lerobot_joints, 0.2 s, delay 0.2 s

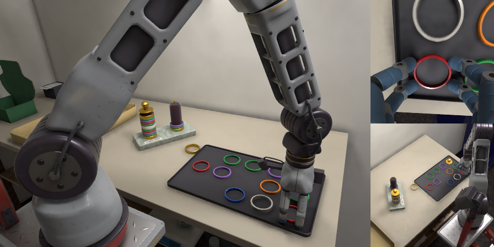R joints 47 37 119 0 24 -54, 607 -351 19, 0 0 -100, 99 10 0, 43, tips 19 -29 147, 18 30 146, -18 29 146, -18 -29 146. Torso joints 406. Base. Camera 60 -411 524, 75 49 -44, 52 -85 -7
{"j1.pos": 47.4, "j2.pos": 37.4, "j3.pos": 118.9, "j4.pos": 0.2, "j5.pos": 23.6, "j6.pos": -53.6, "grip.pos": 34, "thumb_x.pos": 18.5, "thumb_y.pos": -29.0, "thumb_z.pos": 146.6, "index_x.pos": 18.4, "index_y.pos": 29.7, "index_z.pos": 146.3, "middle_x.pos": -18.4, "middle_y.pos": 29.3, "middle_z.pos": 146.4, "ring_x.pos": -18.4, "ring_y.pos": -29.1, "ring_z.pos": 146.3, "t1.pos": 405.8, "forward.pos": 0.0, "left.pos": 0.0, "turn_left.pos": 0.0}

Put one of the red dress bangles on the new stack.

{"j1.pos": 47.0, "j2.pos": 35.4, "j3.pos": 119.2, "j4.pos": 0.1, "j5.pos": 25.5, "j6.pos": -53.1, "grip.pos": 22, "thumb_x.pos": 18.4, "thumb_y.pos": -25.1, "thumb_z.pos": 145.9, "index_x.pos": 18.4, "index_y.pos": 26.2, "index_z.pos": 145.8, "middle_x.pos": -18.4, "middle_y.pos": 25.7, "middle_z.pos": 145.8, "ring_x.pos": -18.4, "ring_y.pos": -26.8, "ring_z.pos": 145.7, "t1.pos": 405.8, "forward.pos": 0.0, "left.pos": -0.1, "turn_left.pos": 0.0}
